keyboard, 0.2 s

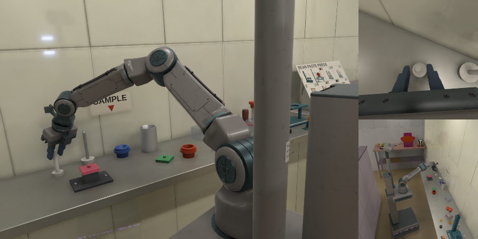R -479 338 945, -43 87 24, 49 0 87, 33. Base. Camera 423, -1 24 97, 100 6 0

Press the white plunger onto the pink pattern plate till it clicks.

> a4 f25 w2
